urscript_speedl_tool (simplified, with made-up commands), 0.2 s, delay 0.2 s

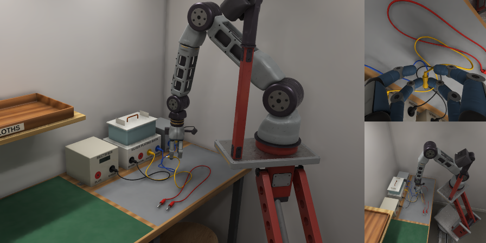R 5 759 1574, -1 100 -1, 5 -1 -100, 30, tips 18 -23 131, 18 23 131, -18 11 145, -18 -11 145. Base. Camera 861, 2 35 94, 100 -5 0

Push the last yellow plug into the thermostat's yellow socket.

speedl(in_tool([0.064, -0.246, 0.020, -0.01, -0.01, 0.82]), a=5)
rq_move(195)
set_thumb([0.000, 0.000, 0.000])
set_index([0.000, 0.000, 0.000])
set_middle([0.000, 0.000, 0.000])
set_ring([0.000, 0.000, 0.000])
set_base([0.000, 0.000, 0.00])
